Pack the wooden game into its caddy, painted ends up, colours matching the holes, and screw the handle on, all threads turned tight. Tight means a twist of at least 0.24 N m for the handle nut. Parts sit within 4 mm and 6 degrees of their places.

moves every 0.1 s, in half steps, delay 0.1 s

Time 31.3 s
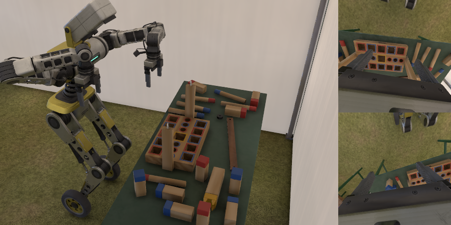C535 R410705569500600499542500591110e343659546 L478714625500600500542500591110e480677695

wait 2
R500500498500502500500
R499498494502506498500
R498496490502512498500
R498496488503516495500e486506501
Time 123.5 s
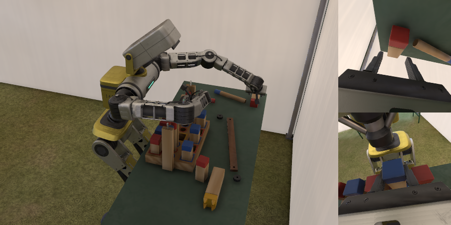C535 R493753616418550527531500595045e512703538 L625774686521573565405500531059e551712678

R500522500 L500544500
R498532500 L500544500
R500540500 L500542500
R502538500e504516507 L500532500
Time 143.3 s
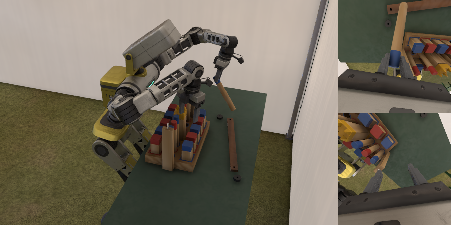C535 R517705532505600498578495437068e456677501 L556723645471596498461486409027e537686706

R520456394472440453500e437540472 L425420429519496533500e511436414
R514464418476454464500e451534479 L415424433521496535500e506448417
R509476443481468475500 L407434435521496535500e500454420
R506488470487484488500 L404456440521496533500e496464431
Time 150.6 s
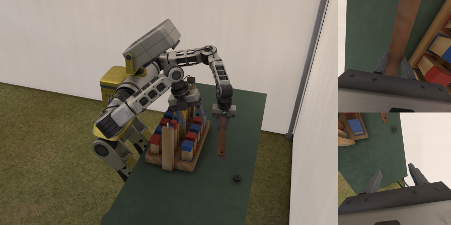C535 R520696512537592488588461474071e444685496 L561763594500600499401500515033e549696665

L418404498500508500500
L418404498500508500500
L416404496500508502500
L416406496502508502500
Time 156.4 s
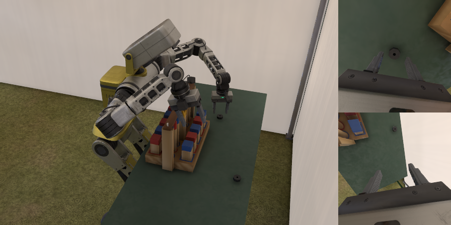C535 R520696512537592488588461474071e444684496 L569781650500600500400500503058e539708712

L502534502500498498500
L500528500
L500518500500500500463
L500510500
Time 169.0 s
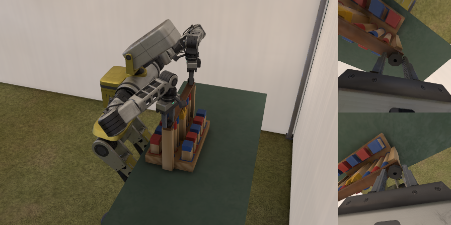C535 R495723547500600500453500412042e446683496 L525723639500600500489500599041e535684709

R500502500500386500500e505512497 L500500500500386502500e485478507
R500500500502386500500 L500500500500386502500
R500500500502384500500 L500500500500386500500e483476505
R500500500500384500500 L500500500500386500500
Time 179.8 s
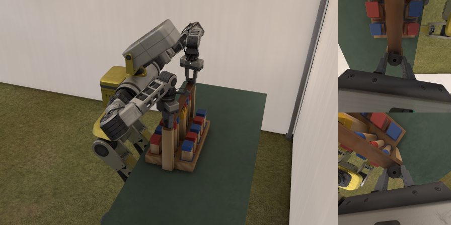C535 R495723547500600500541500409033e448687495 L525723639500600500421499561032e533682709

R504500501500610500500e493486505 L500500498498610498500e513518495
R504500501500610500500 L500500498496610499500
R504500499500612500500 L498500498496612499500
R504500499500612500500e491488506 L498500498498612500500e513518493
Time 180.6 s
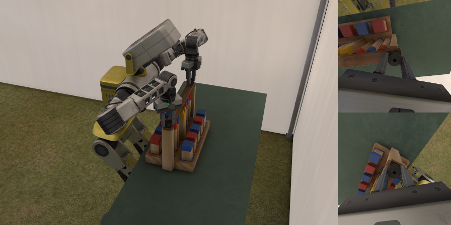C535 R495724547500600500402500480033e445681497 L525723639500600500577500563032e539691706

R504500497500610500500e489484506 L498500498498612500500e511520494
R502500498500602500500 L500500498498604500500
R502500498500564500500 L500500500498564500500
R502500498500524500500 L500500500498522500500
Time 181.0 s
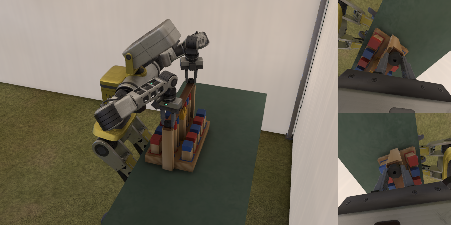C535 R495724547500600500412500547033e443678499 L525723639500600500600500499032e541695704

hold
hold
R502500498500498500510 L500500500498500500510
R502500498500498500509 L500500500498500500509
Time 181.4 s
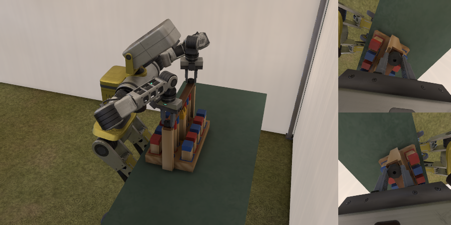C535 R495724547500600500413500549035e443678499 L525723639500600500600500497035e541695704

hold
hold
R500500500500492500500 L500500498500492500500
R500500500500454500500 L500500498500454500500
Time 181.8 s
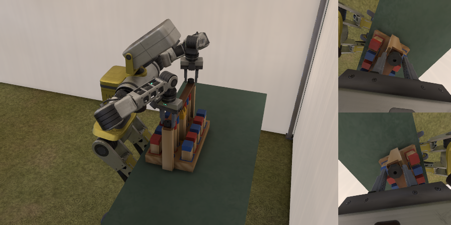C535 R495724547500600500412500548042e443678498 L525723639500600499600500498041e541695704

R500500500500414500500 L500500500500414500500e488478511
R500500500500398500500 L500500502500398502500
R500500500500394500500e505510495 L500498500498394502500
R500500500502394500500 L500500500500394502500
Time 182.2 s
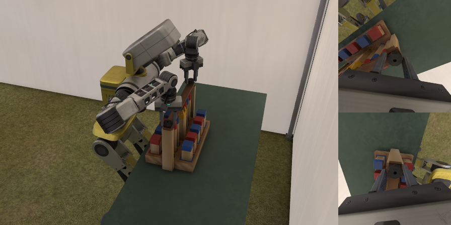C535 R495724547500600500401500486042e444681497 L525723639500600499582501558041e539692706

R500500500502394500500 L500500500500394502500e485476509
R500500500500394500500 L500500500500394500500
R500500500500394498500e505508497 L500500500500394500500
R500500500500392498500 L500500500500394502500
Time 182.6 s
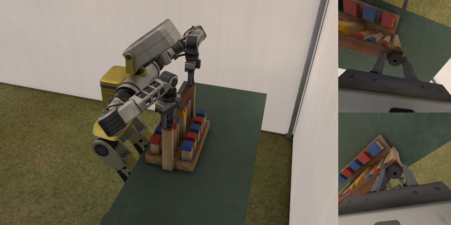C535 R495724547500600500442500419042e446683496 L525723639500600499514501599041e536687708

R500500500500392500500 L500500500500392500500e483476507
R500500500500394500500 L500500500500392500500
R500500500500394500500e505508497 L500500500498394500500
R500502500500394500500 L500500500498394502500
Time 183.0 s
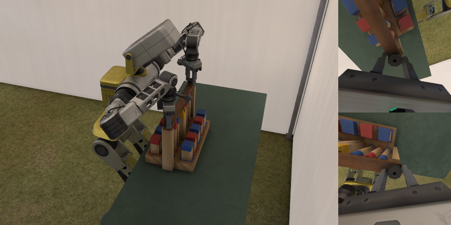C535 R495724547500600500530500404042e448686495 L525723639500600499430501571041e532681710

R500500500500394500500 L500500500500394502500e485480505
R500500500502394500500 L500498500500394500500
R500500500502394500500e504508497 L498498500500394500500
R500500500500394500500 L500500500500394502500
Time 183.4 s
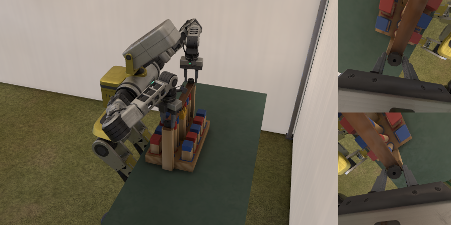C535 R495724547500600500590500456042e449688495 L525723639500600499400500498041e529677711

R500500500500394500500 L500500500500394502500e482478502
R500500500500394500500 L500500500500394500500
R498500500500394500500e506506499 L500500500500394500500
R500500502500392500500 L500500500500394502500
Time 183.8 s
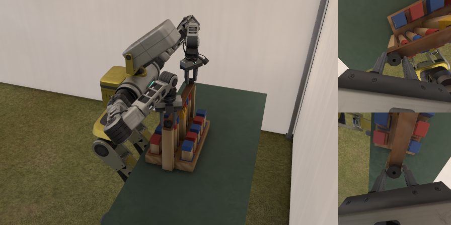C535 R495724547500600500594500535042e451690494 L525723639500600499433499426041e525673711

R500500500500396500500 L500500500500398502500e480476500
R500500500500418500500 L500500500500418500500
R500500500502442500500 L500500500500440500500
R500500500500464500500 L500500500500464500500
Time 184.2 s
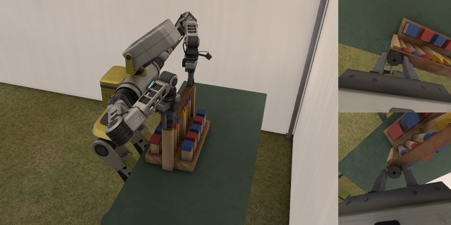C535 R495724547500600500559500581042e452692494 L525723639500600499485499401041e522669711

R500500500500484500479 L500500500500484500479
R500500500 L500500500
R500500500500500500500
hold
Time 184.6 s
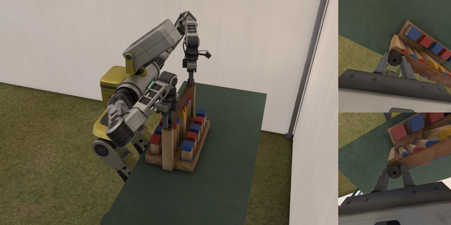C535 R495724547500600500548500587033e453693494 L525723639500600499498499400032e521668711

R502500500500508500500 L500500498500508500500
R502500500500548500500e492490502 L500500498500548500500
R502500500500590500500 L500500498500592500500
R502500502500610500500 L500500498500610498500e518522500
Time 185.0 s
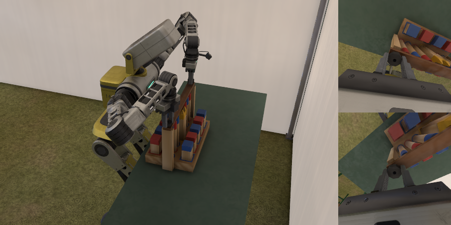C535 R495724547500600500568500573033e452692494 L525723639500600499473499404032e522669711

R502500502500614500500 L500500498500614498500
R502500502500614500500 L500500498500616498500
R502500502500614500500e491486504 L500500498498616498500e518520498
R502500502500614500500 L500500498498614498500
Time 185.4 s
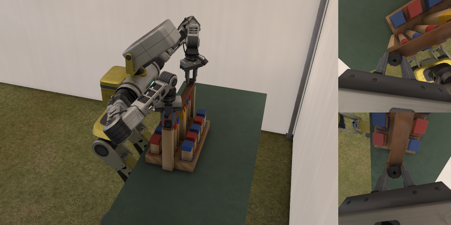C535 R495724547500600500599500487033e450689494 L525723639499600500406499467032e528676711

R502500502500614500500 L500500498498614498500
R502500502500614500500e495486503 L500500498498616498500e514520497
R502500502500614502500 L500500498498616498500
R502500502500614502500 L500500498498614498500
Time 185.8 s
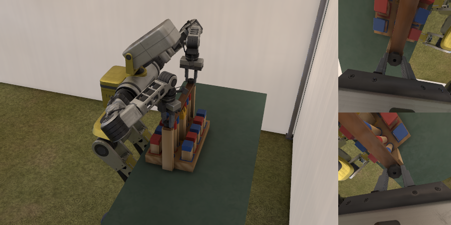C535 R495724547500600500564500423033e448688495 L525724639499600500409499540032e531679710

R502500502500614502500e493486505 L500500498498614498500e514522497
R502500500500614502500 L500500498496616499500
R502500500500616502500 L500500498496616499500
R502500500500616502500e495486505 L500500498496614499500e512520498
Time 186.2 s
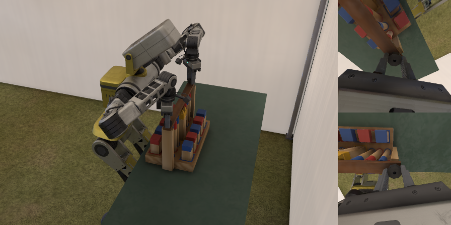C535 R495724547501600500473500404033e447685496 L525724639499600501482499598032e535685708

R502500500500614502500 L500500498496612499500
R502500500500614502500 L500500498496612499500
R502500500500614502500e491486508 L500500498498614500500e511522496
R502500500500614502500 L500500498498614500500
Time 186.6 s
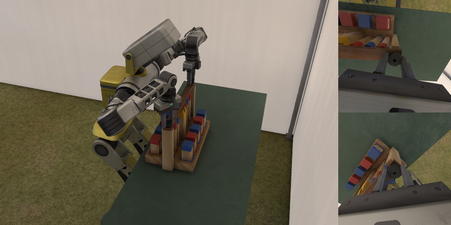C535 R495724547500600500415500448033e446683496 L525724639500600500554500584032e538689707

R502500500500614500500 L500500498498612500500
R502500500500614500500e491484506 L500500498498612500500e511522494
R502500500500606500500 L500500498498604500500
R502500500500566500500 L500500498498564500500
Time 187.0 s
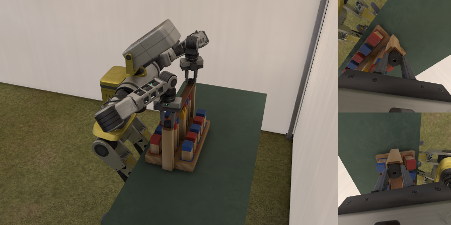C535 R495724547500600500408500539033e443679498 L525724639500600500600500505032e541694704

R502500500500524500500 L500500498498522500500
hold
hold
R502500500500498500510 L500500498498500500510
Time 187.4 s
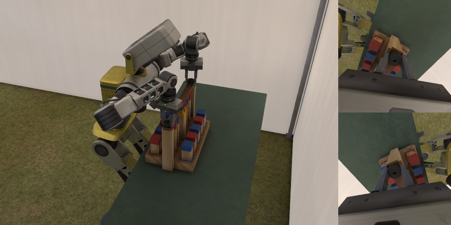C535 R495724547500600500413500548033e443679498 L525724639500600500600500496032e541695704

R502500500500498500509 L500500498498500500509
hold
hold
R500500500500492500500 L500500500500492500500
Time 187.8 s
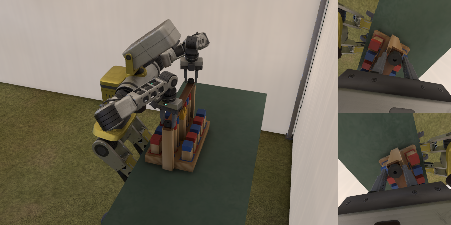C535 R495724547500600500412500548042e443679498 L525724639500600499600500495041e541695704

R500500500500456500500 L500500500500454500500
R500500500500416500500e503508495 L500500500500414502500e488480513
R500500500502396500500 L500500500498398502500
R500500500500394500500 L500500500498394500500
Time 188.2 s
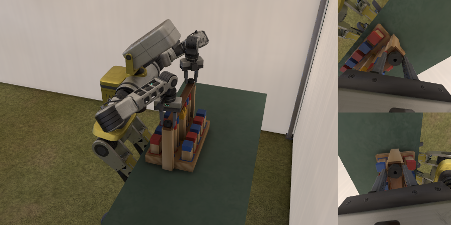C535 R495724547500600500400500496042e444681498 L525724638500600499588501548041e539692706

R500500498500394500500e507510495 L500500502500394500500e486478511
R500500500500394500500 L500500500500394502500
R500500500500394500500 L500500500500394502500
R500502500500392500500 L500500500500394502500e485478509
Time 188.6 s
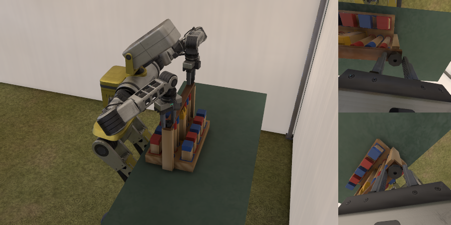C535 R495724547500600500434500425042e446683496 L525724639500600499526501597041e537688708

R500500500500394500500 L500498500500394502500
R498500500500394500500e504508497 L500498500500394500500
R500500500502394500500 L500500500500394500500
R500500500502394500500 L500500500500394500500e484478509
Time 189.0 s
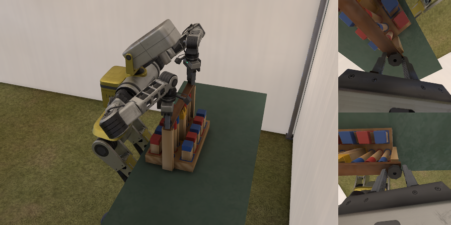C535 R495724547500600500510500400042e448686496 L525724639500600499448500585041e534683709

R500500500500394500500 L500500500500392502500
R500500500500394498500e504506497 L500500500498392502500
R500500500500392498500 L500500500500394500500
R500500500500392500500 L498500500500394500500e482478504
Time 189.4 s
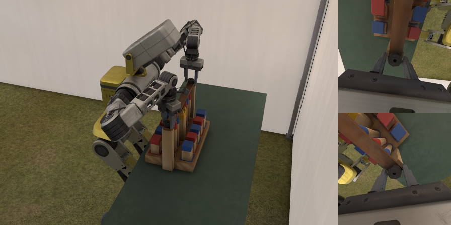C535 R495724547501600500579500439042e449688495 L525724639500600499402500520041e530679710

R500502500500394500500 L500500500500394500500
R500500500500394500500e505508497 L502500500500394500500
R500500500500394500500 L500500500500394502500
R500500500500394500500 L500500500500394502500e480478504
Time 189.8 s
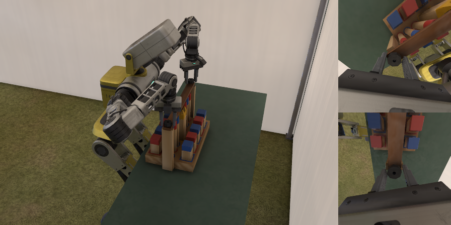C535 R495724547500600500599500516042e451690494 L525724639500600499418499442041e527674711

R500500500500394500500 L500500500500394500500
R500500500500398500500e506506499 L500498500500398500500
R500500500500416500500 L500500500500418500500
R500500500500440500500 L500500500500440500500
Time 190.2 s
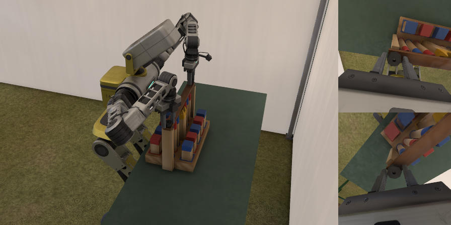C535 R495724547500600500562500578042e452692494 L525724639500600499479499402041e523670711

R500500500500466500500 L500500500500466500500
R500500500500484500479 L500500500500484500479
hold
hold
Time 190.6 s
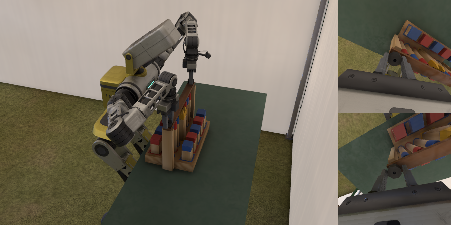C535 R495724547500600500548500588033e453693494 L525724639500600500496500400032e522669711

hold
R500500502500508500500 L500500498498508500500
R500500502500548500500 L500500498498544500500e504506501
R500500502500590500500 L500500498500582500500
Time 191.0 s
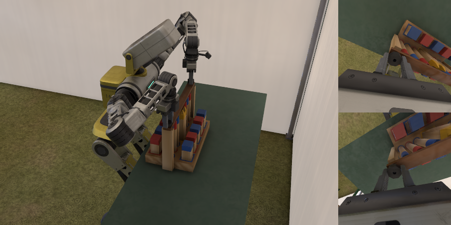C535 R495724547500600500561500579033e452692494 L525724639500600500482500402032e522669711

R500500502500608500500e490488502 L500500498500600500500
R500500502500612500500 L500500498500604500500
R502500502500614500500 L500500498500604498500e516518499
R502500502500614500500 L500500498498604498500
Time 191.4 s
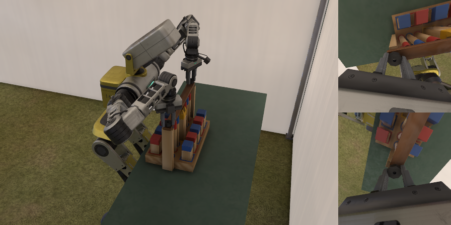C535 R495724547500600500598500519033e451691494 L525724639500600500425499433032e526673711

R502500502500614500500e493486504 L500500498498604498500
R502500502500614500500 L500500498498604498500
R502500502500614500500 L500500498498606498500e514518497
R502500502500612500500 L500500498498606498500
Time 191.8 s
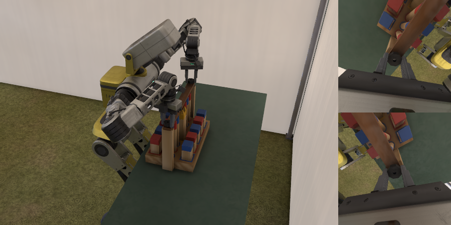C535 R495724547500600500579500438033e449688495 L525724639499600500400499505032e529677710

R502500502500612500500e493486505 L500500498498604498500
R502500502500614500500 L500500498498604498500
R504500501500614500500 L500500498498604498500e512518498
R504500501500614500500 L500500498498604498500
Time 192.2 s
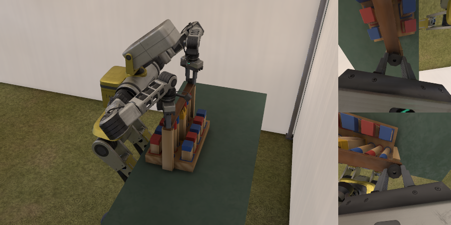C535 R495724547500600500495500400033e447685496 L525724639499600500440499580032e533682709

R504500499500614500500e493486505 L500500498498604498500
R504500499500614500500 L500500498496604499500
R504500499500614500500 L500500498496604499500e510520498
R504500499500610500500 L500500498496602499500
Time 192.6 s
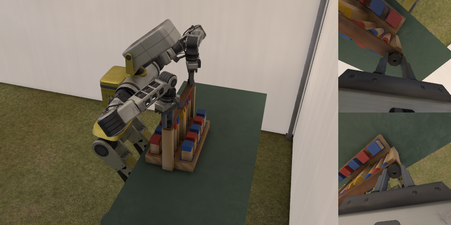C535 R495724547500600500421500438033e445683497 L525724639500600501514499599032e536687708

R504500499500588500500 L500500498496584499500
R502500500500564500500e493490504 L500500498498560500500e504510499
R502500500500540500500 L500500498498536500500
R502500500500520500500 L500500498498518500500
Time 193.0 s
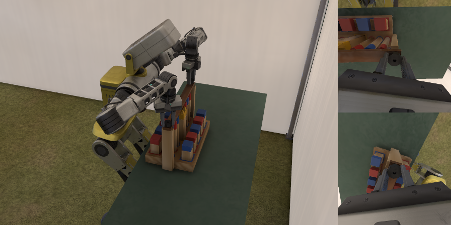C535 R495724547500600500402500480033e445682497 L525724639500600500555500583032e538689707

L500500498498510500500
hold
R502500500500506500500
hold
R502500500500506500523 L500500498498504500523
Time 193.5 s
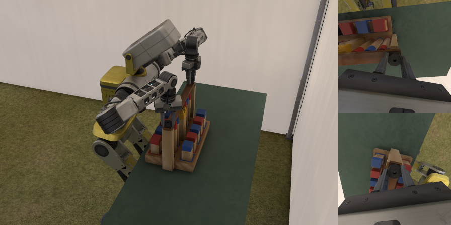C535 R495724547500600500401500484033e444681497 L525724639500600500559500581032e538689707

hold
hold
hold
R500496500500500500500 L500496500
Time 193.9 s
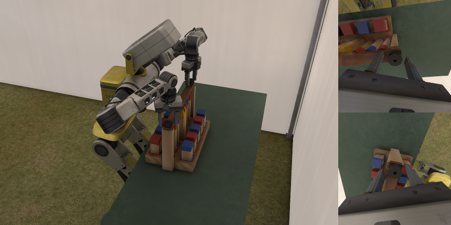C535 R495724547500600500401500486056e444681497 L525724639500600499560501580055e538689707

R500478498 L500476500
R499458496500500500507 L497454507500500500507
R495440483 L493438526e477470517
R489428465500500500519 L487430547500500500512e460466536
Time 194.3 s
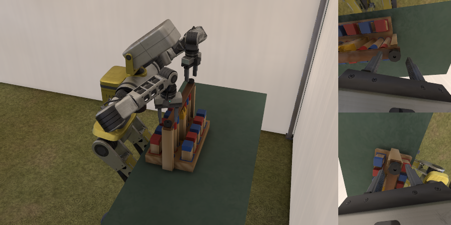C535 R495718546500600500401500486063e444680498 L524717640500600499560501580062e537687707

R481432447 L477436568e455482550
R477446435500500500506 L473448579500498500505e452498556
R480462443e471510498 L479464567e449494553
R488476460e471494506 L487476546e449484541
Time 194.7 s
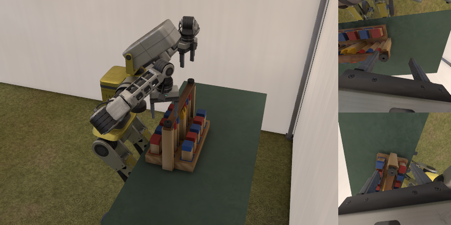C535 R491704534500600501401500486081e439681497 L520704655500600498560501580080e527683717

R494488479e479492506 L495488524e466486523
hold
L500500500
hold
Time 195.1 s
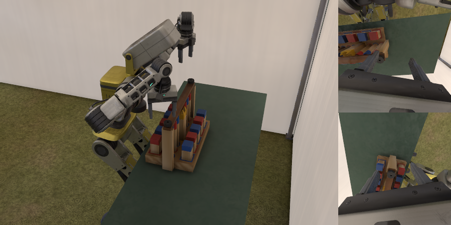C535 R490701530500600500401500486081e435680498 L518701659500600499560501580080e520681723

hold
hold
hold
hold
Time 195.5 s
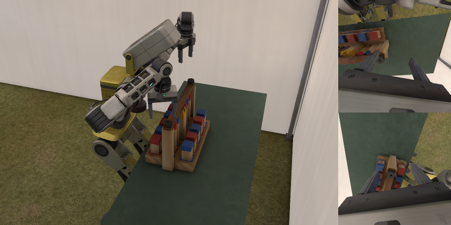C535 R490701530500600500401500486081e435680498 L518701659500600499560501580080e520681723

hold
hold
hold
hold
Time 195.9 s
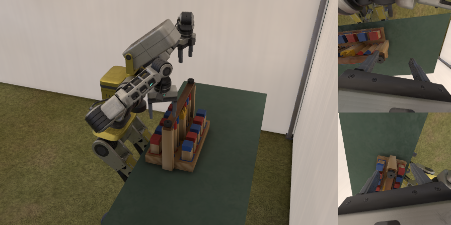C535 R490701530500600500401500486081e435680498 L518701659500600499560501580080e520681723

done
